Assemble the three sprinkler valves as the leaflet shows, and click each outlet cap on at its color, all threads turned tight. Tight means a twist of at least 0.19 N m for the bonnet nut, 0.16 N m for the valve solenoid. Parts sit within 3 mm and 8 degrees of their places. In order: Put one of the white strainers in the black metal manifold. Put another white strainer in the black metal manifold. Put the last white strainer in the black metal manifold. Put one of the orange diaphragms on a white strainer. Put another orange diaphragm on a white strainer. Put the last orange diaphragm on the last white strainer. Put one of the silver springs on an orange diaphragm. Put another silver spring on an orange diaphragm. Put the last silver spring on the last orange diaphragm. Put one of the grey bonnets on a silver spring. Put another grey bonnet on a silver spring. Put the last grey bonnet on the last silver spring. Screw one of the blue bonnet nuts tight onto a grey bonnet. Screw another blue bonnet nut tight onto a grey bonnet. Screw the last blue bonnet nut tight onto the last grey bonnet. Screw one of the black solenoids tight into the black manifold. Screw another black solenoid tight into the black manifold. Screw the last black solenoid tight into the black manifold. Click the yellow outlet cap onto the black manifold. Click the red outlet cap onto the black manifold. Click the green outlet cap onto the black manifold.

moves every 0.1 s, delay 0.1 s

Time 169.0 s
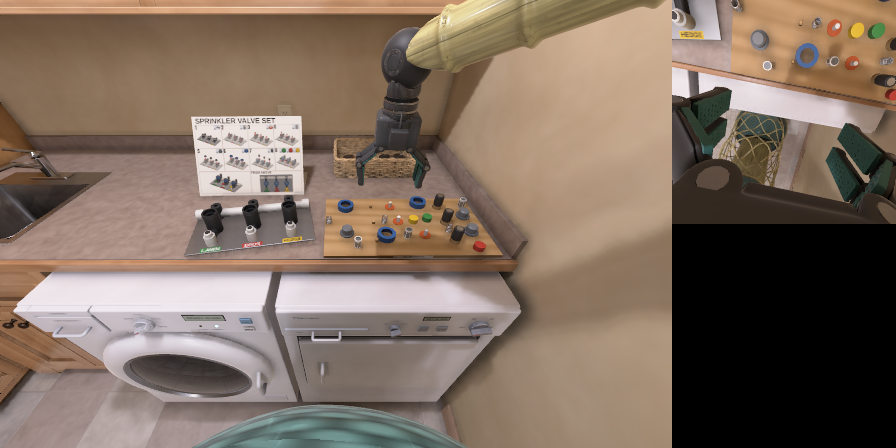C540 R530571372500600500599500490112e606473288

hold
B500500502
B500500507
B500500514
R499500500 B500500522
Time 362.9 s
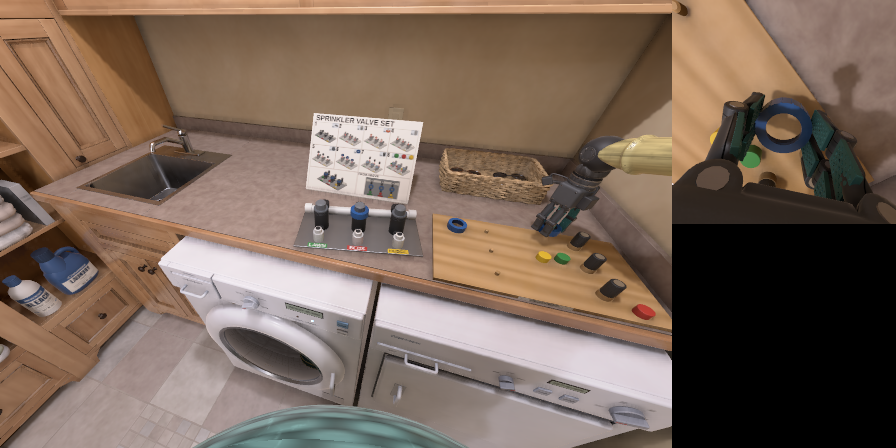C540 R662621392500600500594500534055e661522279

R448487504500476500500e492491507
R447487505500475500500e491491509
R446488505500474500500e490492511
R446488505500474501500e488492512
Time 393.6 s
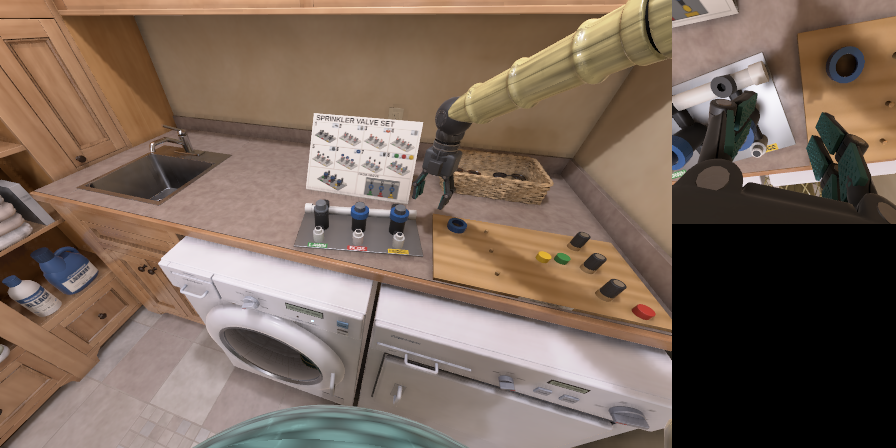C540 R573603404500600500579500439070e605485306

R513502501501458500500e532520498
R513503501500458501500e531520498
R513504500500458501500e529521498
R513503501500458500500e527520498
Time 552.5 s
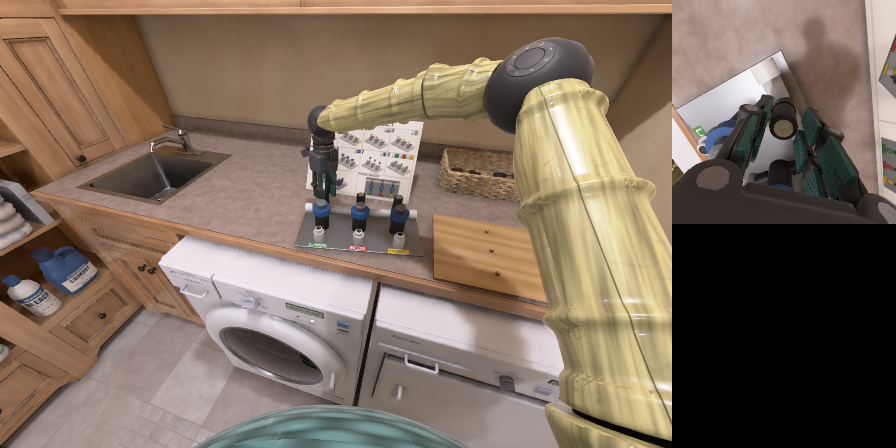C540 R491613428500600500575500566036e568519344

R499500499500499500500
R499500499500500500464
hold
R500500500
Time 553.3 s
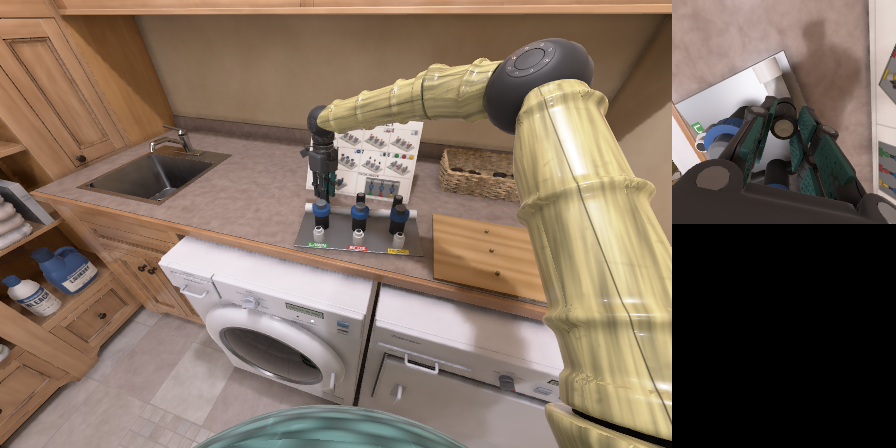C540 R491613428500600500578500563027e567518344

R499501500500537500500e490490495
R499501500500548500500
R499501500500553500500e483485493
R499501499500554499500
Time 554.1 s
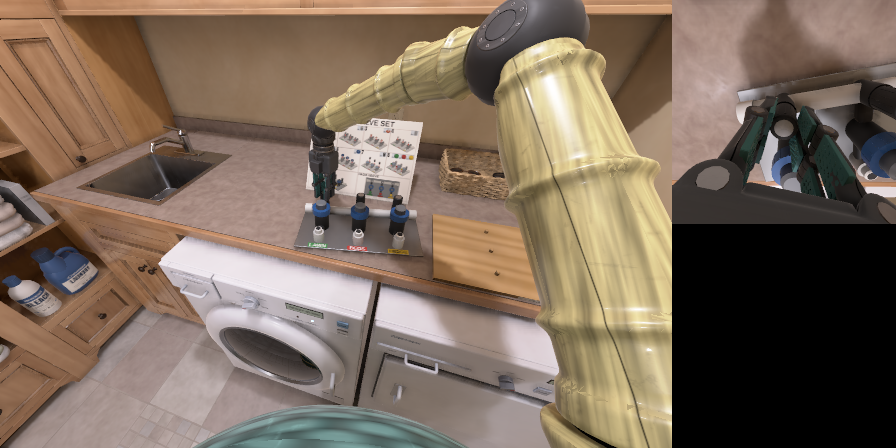C540 R491614429499600500577501436027e554508339

R499501499499555499500
R499501500499554499500
R499501500499554499500e471492491
R499501500499554499500
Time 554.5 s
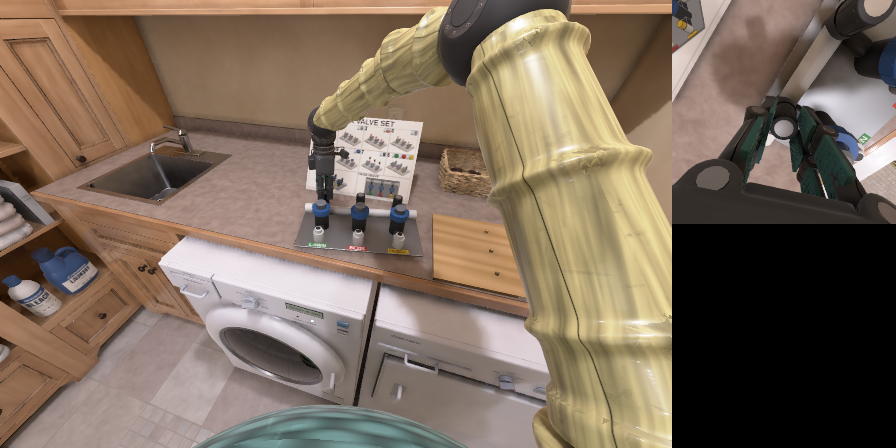C540 R491613429499600501506501400027e543502334

R499502500498554499500
R499502500498553499500e469498491
R499501500499544499500
R499501500500532499500
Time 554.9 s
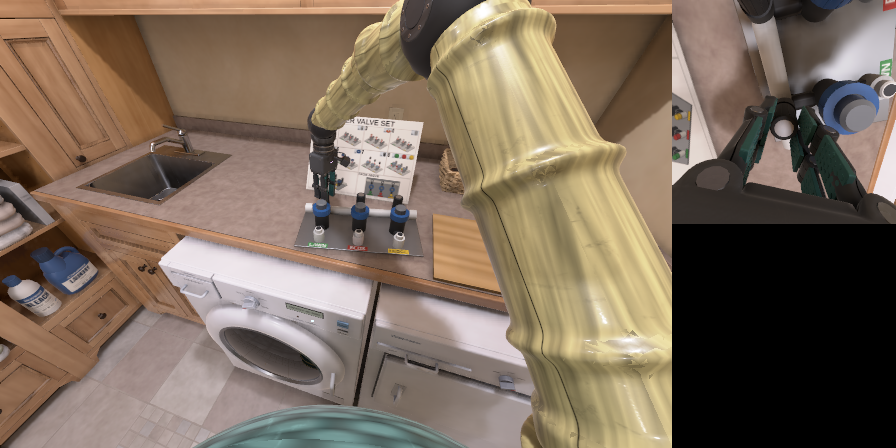C540 R491613428500600500430500428028e528499329

R499501500500518500500
R499501500500507500500
hold
hold
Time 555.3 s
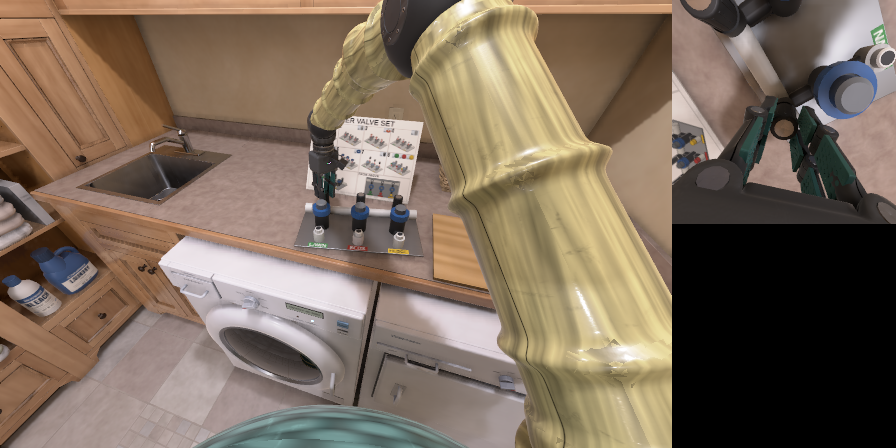C540 R491613428500600500420500440027e525499328

R499501500500501500510
R499501500500501500509
hold
hold
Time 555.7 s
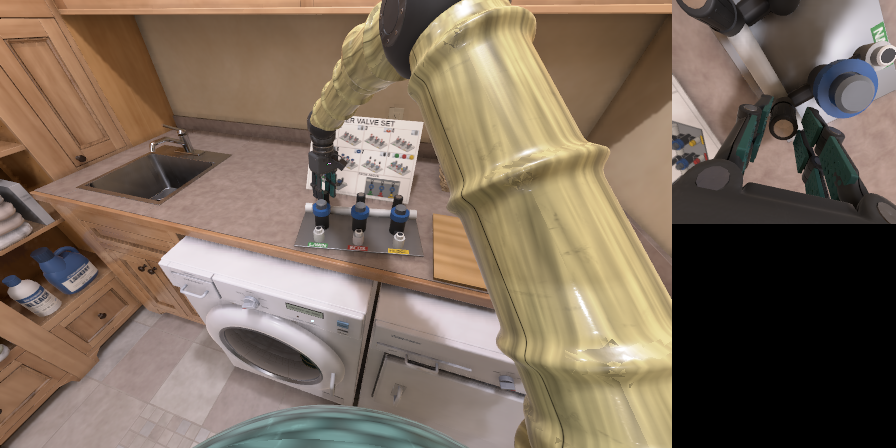C540 R491614428500600500419500441036e525499328

R501496499
R501489499
R500482500e505493496
R501477500
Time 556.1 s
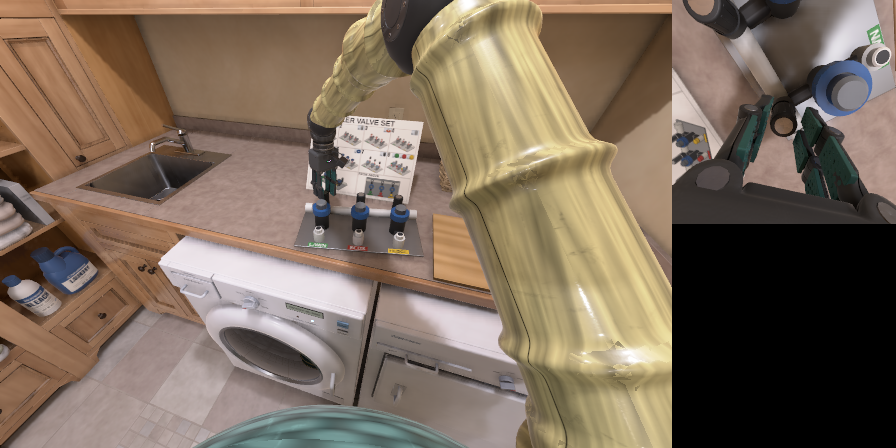C540 R491611428500600500419500441036e525498327

R507477497500498500509
R517480493500496500500
R530485489500494500500
R543490485500493500500e532479488
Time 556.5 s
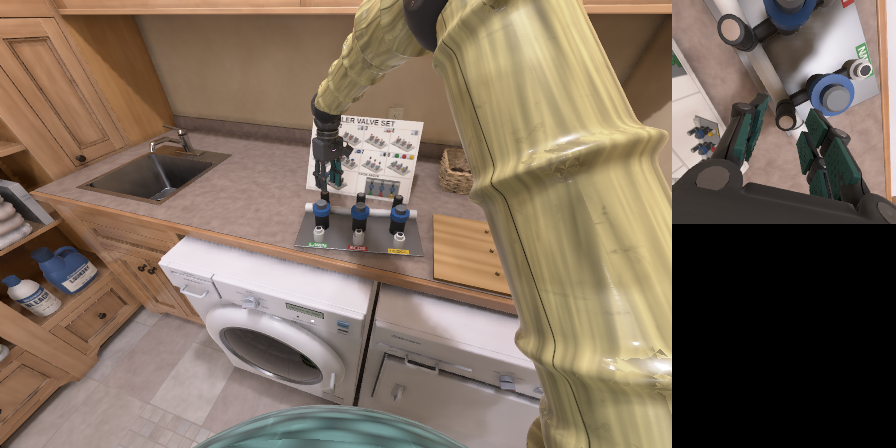C540 R498601426500600500423500437045e532490323

R550494483500492500500e538479488
R551497482500491500500e539481488
R551499482499490500500
R551500482499490500500
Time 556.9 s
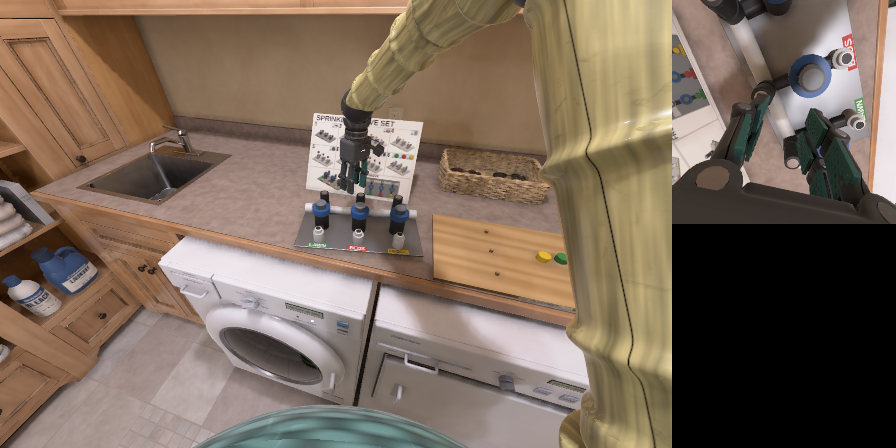C540 R517600419500600501430500428045e544484319

R551501482500491500500e538488487
R552501481500491499500e539489487
R552501481500490499500e539491487
R551502482499491500500e539493487
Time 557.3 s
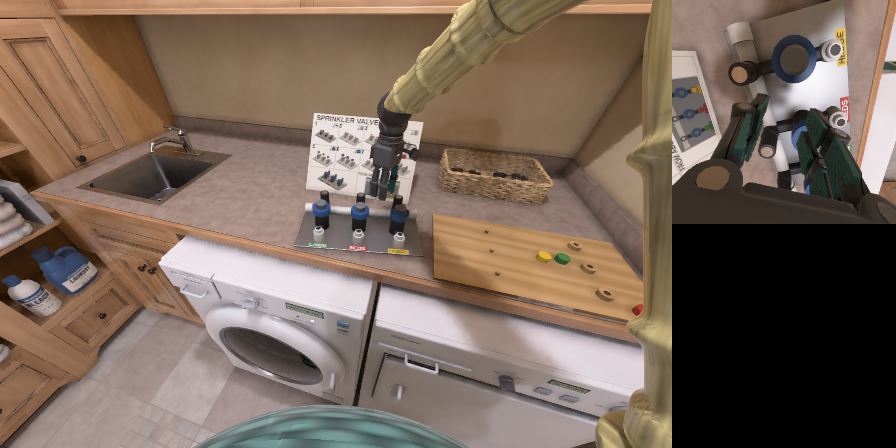C540 R542601410500600501443500418045e565477312

R550503483499491500500e538496487
R551504482500490499500e538497486
R551504481500490499500e539497485
R551504482500491500500e539499485
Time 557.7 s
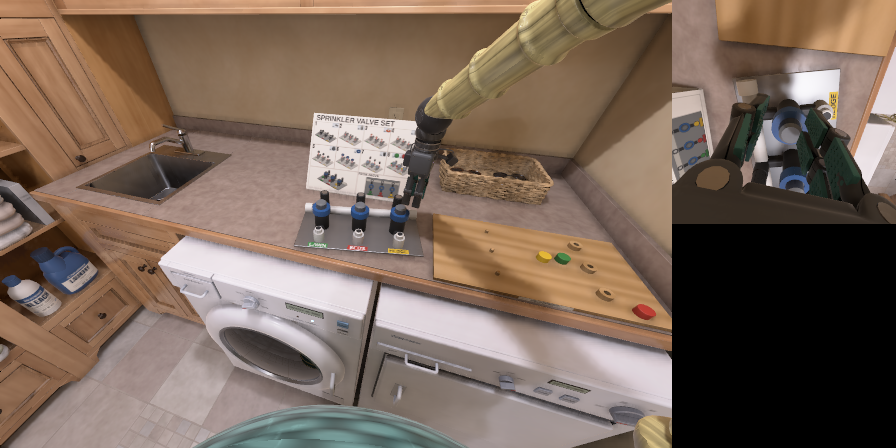C540 R565602402500600500456500410045e583475305

R550505483500491500500e538501484
R551506482500491499500e537502484
R550505482500491499500e537503483
R550506481499491500500e537505483
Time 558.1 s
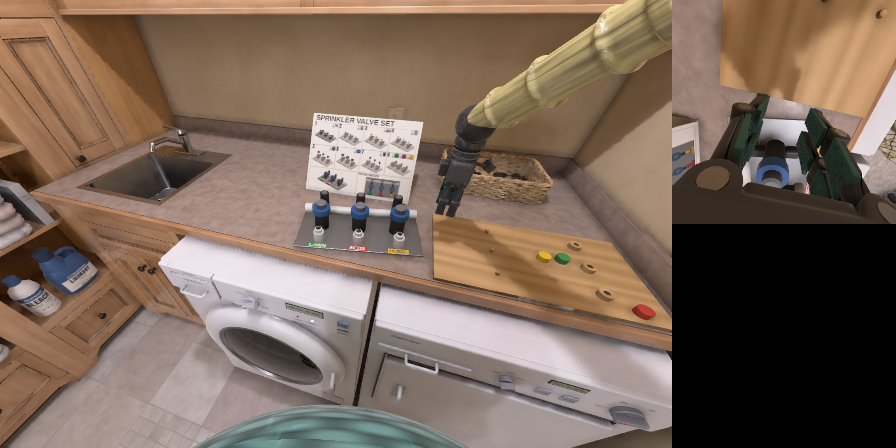C540 R584604395500600501467500406045e596476299

R550507482499491500500e536507482
R551508482500491499500e536507481
R551508482500491499500e535508481
R550508482500491499500e535510481
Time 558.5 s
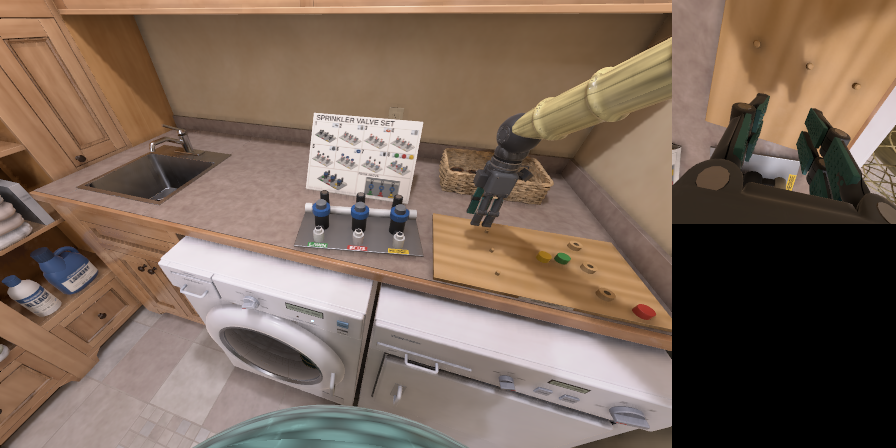C540 R609608386499600500482500402045e616480289

R550509482500491499500
R550509483500490500500
R549510483500491500500e532514481
R547512483500492499500e530515482
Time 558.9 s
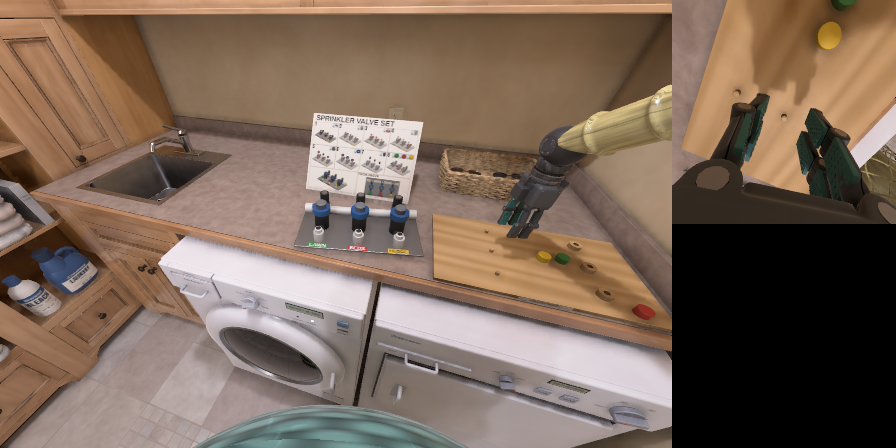C540 R631613378499600500496500400045e632485280

R543512485500492499500e526515484
R537512487500493499500e522514487
R529513489500494499500e518512491
R521514492500496499500
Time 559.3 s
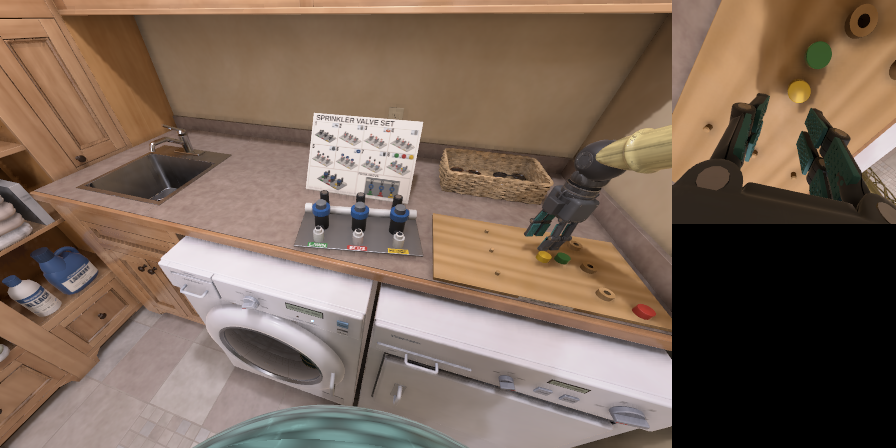C540 R647618372499600500507500400045e642492274

R514513494500498500500
R507509497500499500500
R503506499
R499502500
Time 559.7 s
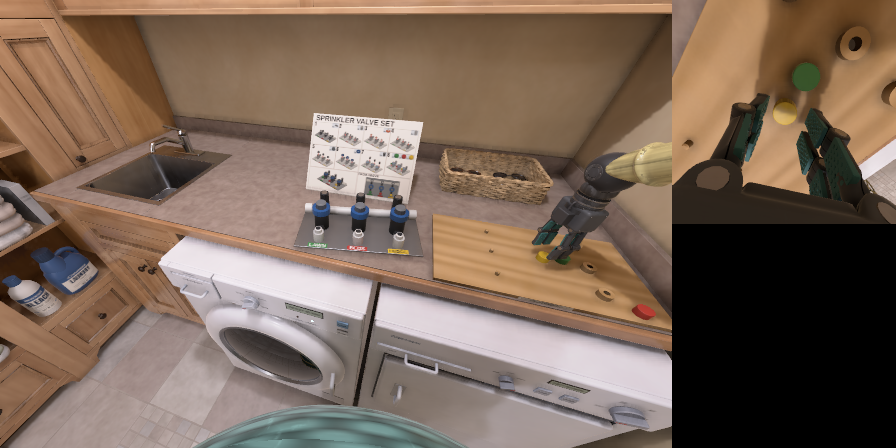C540 R651623371499600500509500400045e645494273

hold
hold
hold
hold
hold
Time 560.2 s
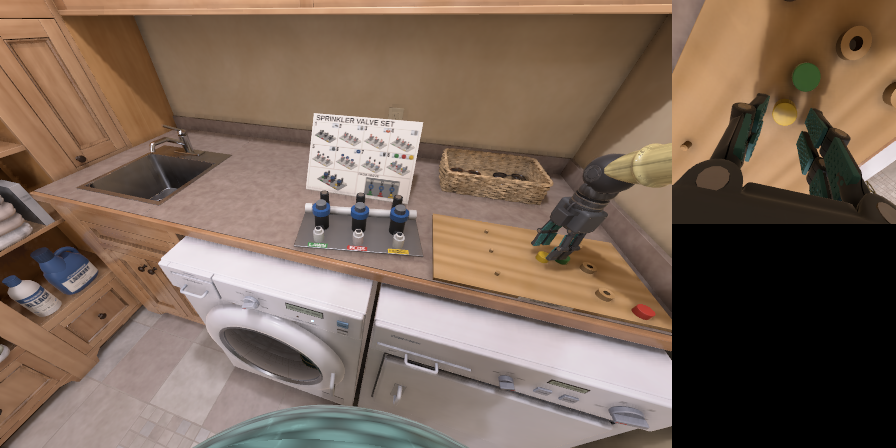C540 R651623371500600500509500400045e644494274

hold
R499499500
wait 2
R500505500
R501510500
R501514500
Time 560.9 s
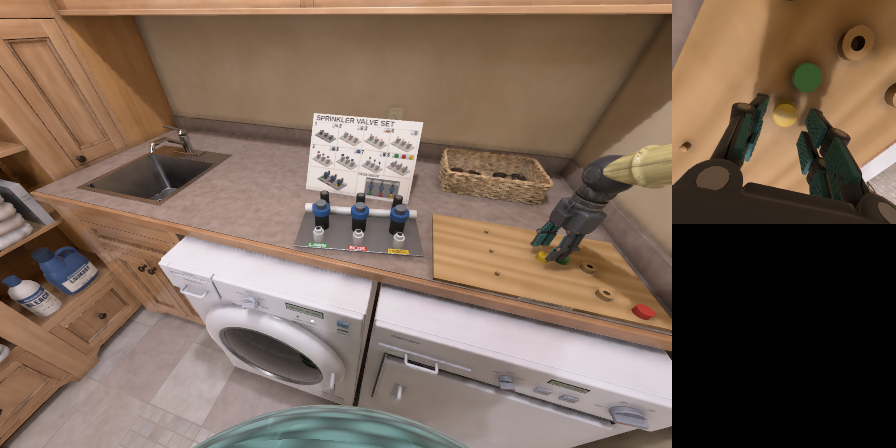C540 R652625371500600500509500400045e645494274

R501515500e503508507
R500512500e503507505
R499507499e502504503
R499502499e500501502
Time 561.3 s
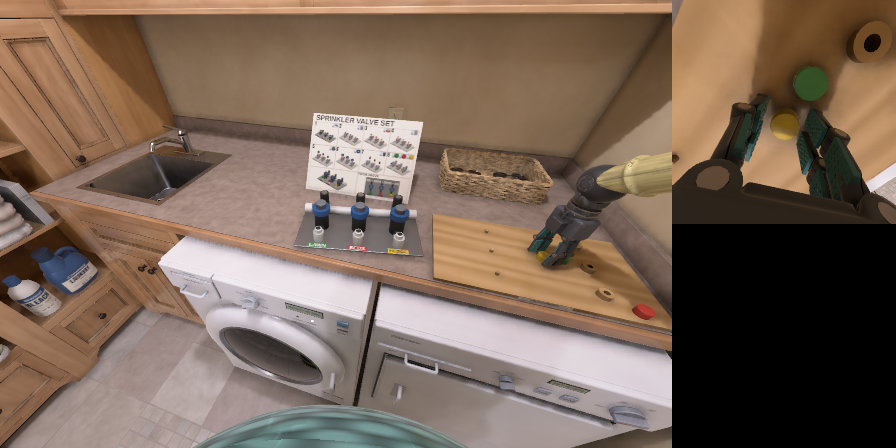C540 R652630371499600500509500400045e646497277

Re500501501
hold
R499500500500500500460
R499500500500500500460
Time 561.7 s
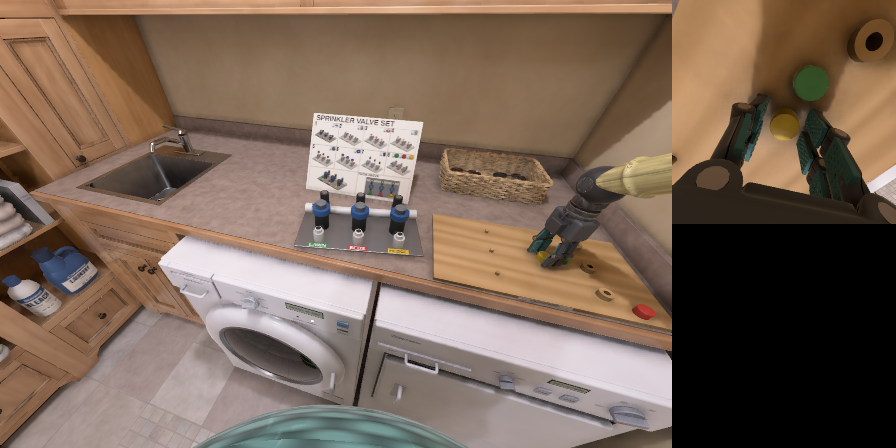C540 R652630371500600500509500400045e646497277

R499499500500500499460
R499499500500500499470
hold
hold
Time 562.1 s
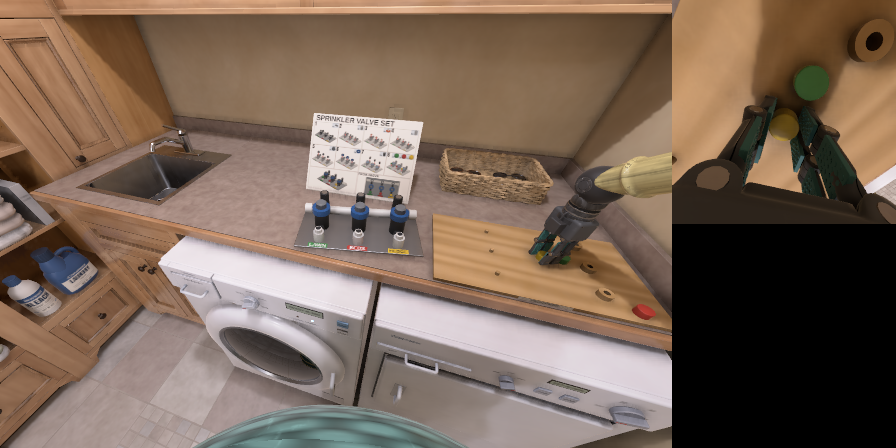C540 R652630371500600500509500400029e645497277

hold
hold
hold
R500492499
R500484499
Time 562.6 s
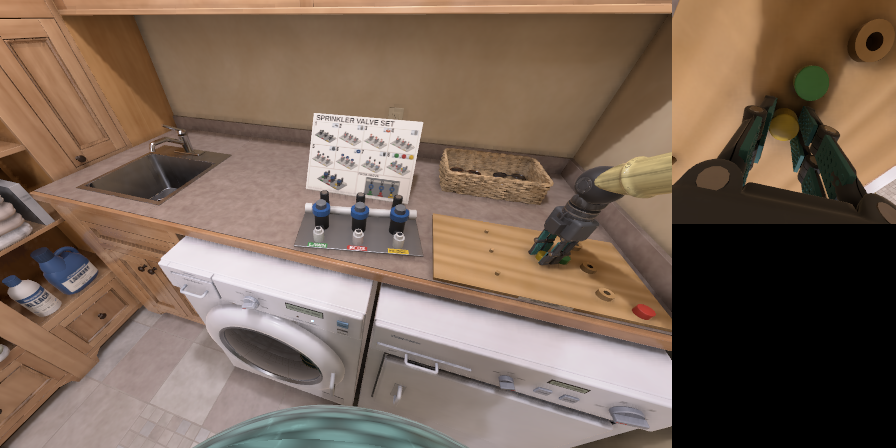C540 R652631371500600500509500400029e645497277

R498476500500499500500e500494490
R493472501499498500500
R482472503499494500500
R469474505500488500500
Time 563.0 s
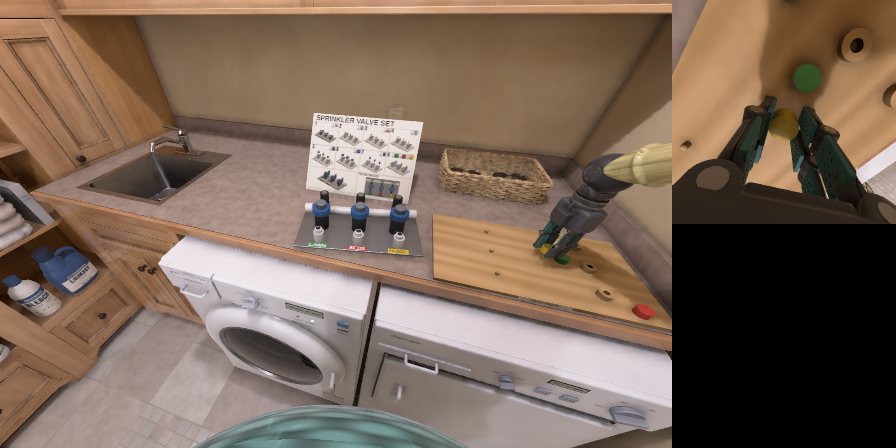C540 R651622371500600500511500401029e644494273

R458478506500484500500e491490499
R451482506500482500500e491492502
R449486507500481501500e490493505
R449487508500481501500e489494508
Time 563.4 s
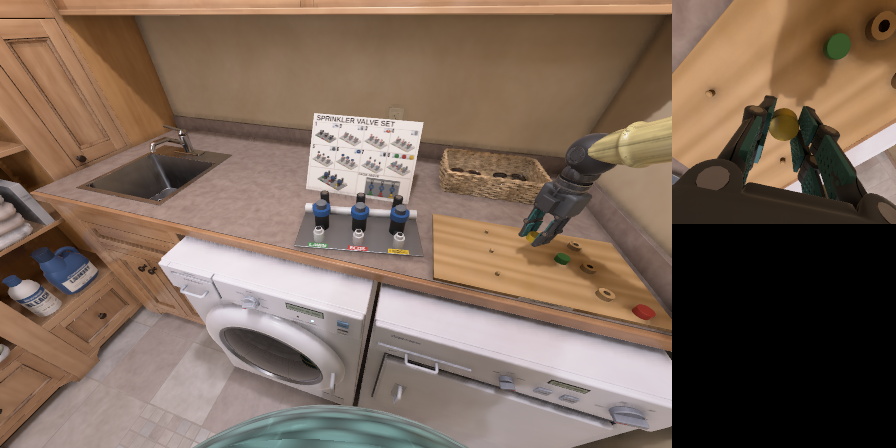C540 R635612373501600500532500405029e640489273

R448488508500481501500e489495509
R447489508500481501500e489496511
R447489508500480500500e488497513
R447490507500480500500e488498515
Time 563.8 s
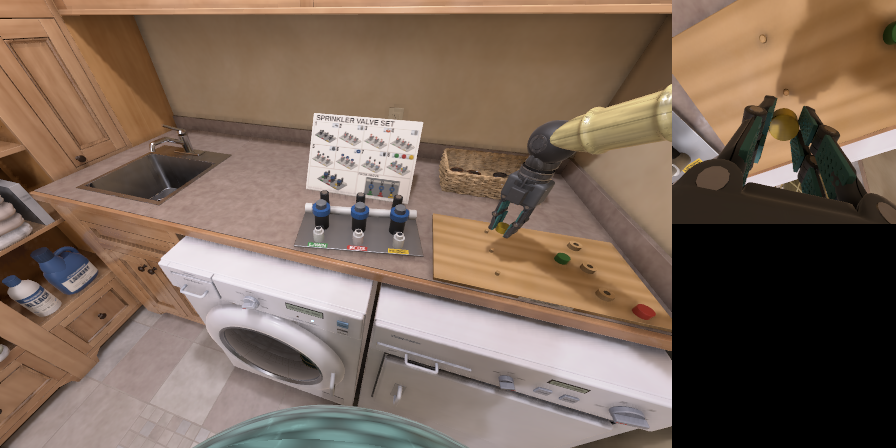C540 R612607377500600500558500418029e634486277

R448492507500481501500
R448492508500481501500
R448493508500480501500e485500519
R447493508500480501500e486502519
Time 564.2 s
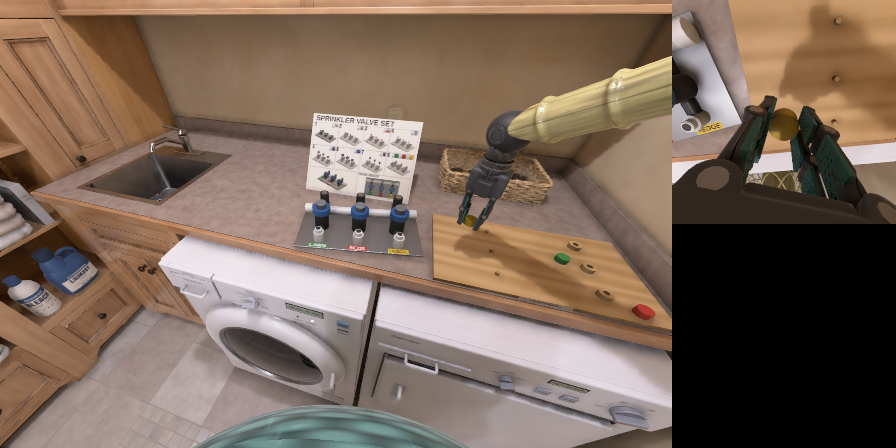C540 R590603380501600500579499439029e627484284

R448495508500480501500e484502520
R448495508500481501500e482502521
R450497507500482501500e482503522
R454500507500483501500e483503521
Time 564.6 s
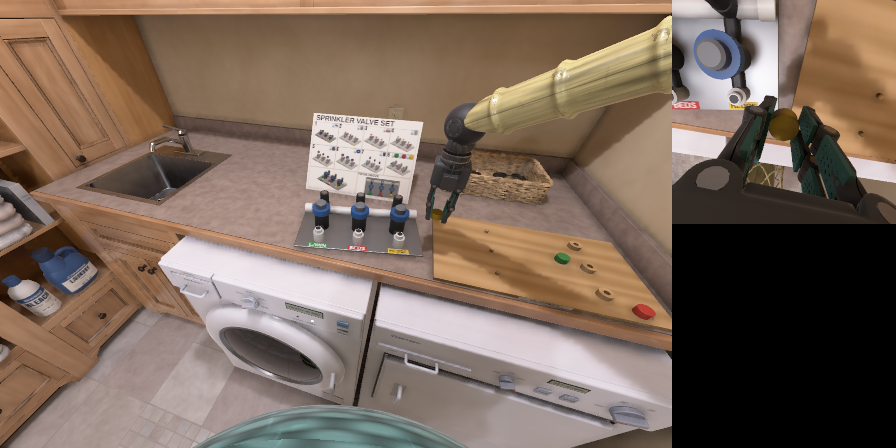C540 R564600384501600500595499468029e617484296

R463507506500486501500e485506520
R472513504500489501500e488507518
R483520502501493501500e492508516
R492525501e496509514
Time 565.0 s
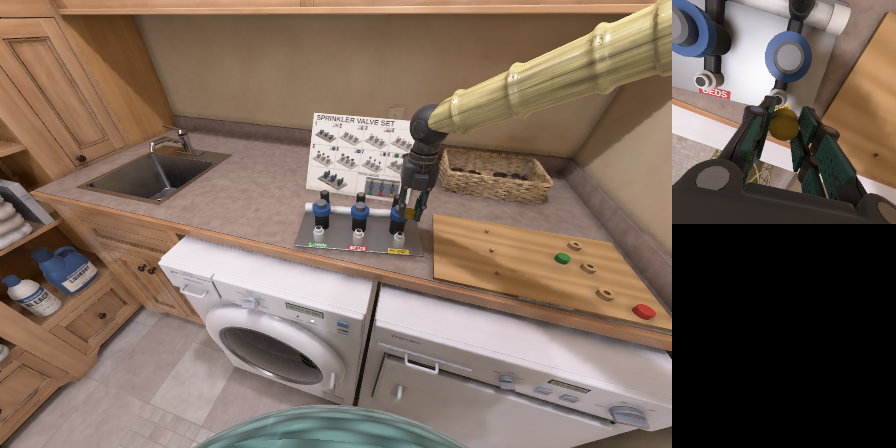C540 R550604387500600499599500487029e611487304

R499526500500500500500e498509512
R500522500e498508510
R500515500
R500509500
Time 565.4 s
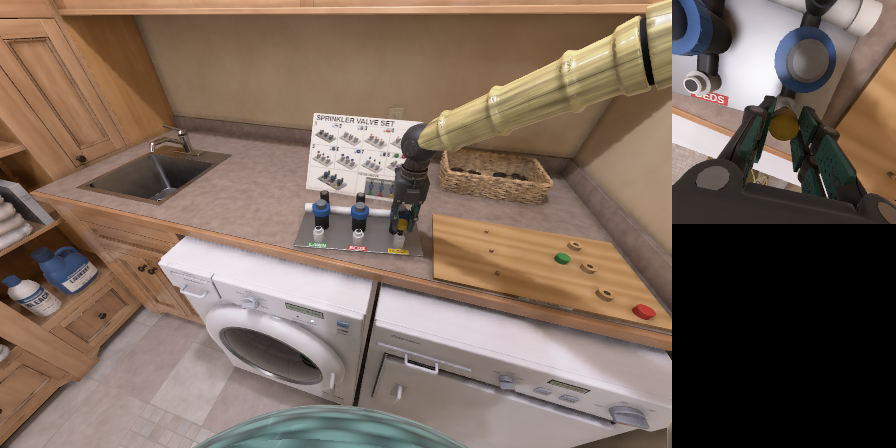C540 R548614387500600499599500488029e610490308

R500504499
hold
hold
hold
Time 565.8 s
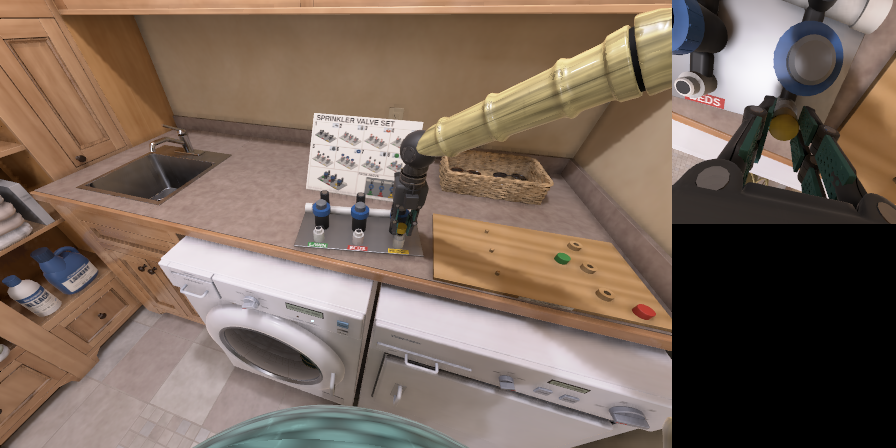C540 R549616387500600500599500488029e610490309

R500505500
R500510501
R500513501
R500512500
R500511499
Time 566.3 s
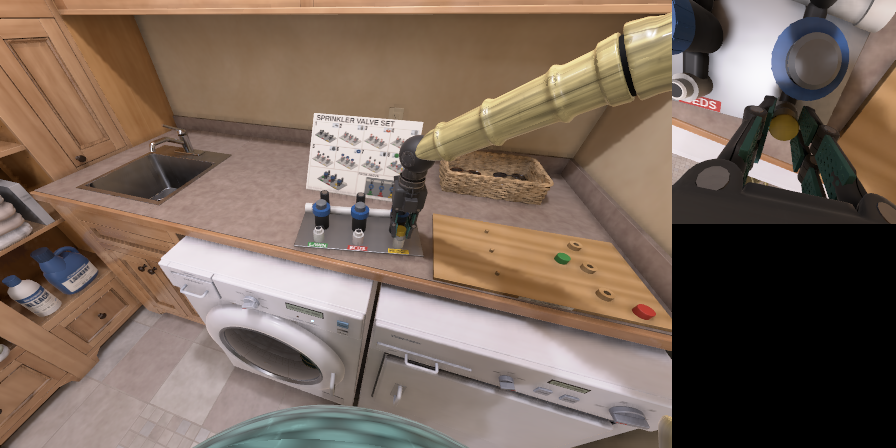C540 R549620387500600500599500488029e609492311

R500509500
R500508500
R500507500
R500507500
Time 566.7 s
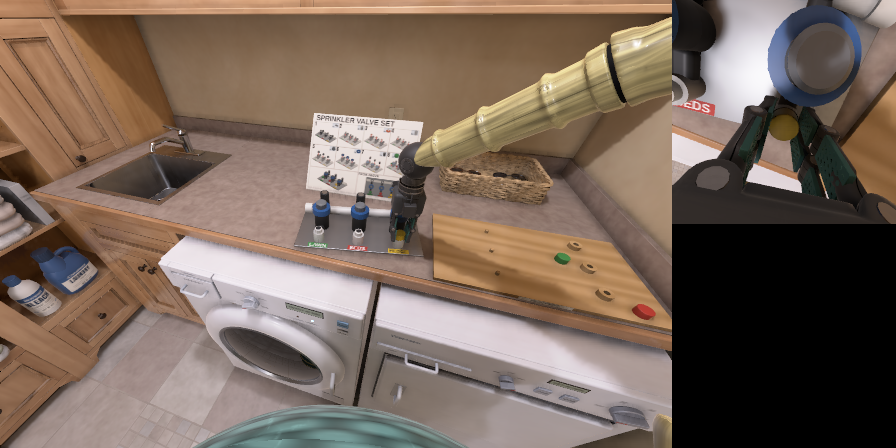C540 R549623387500600499599500488029e608493312

hold
R500504500e502503501
R500501500
R500499500
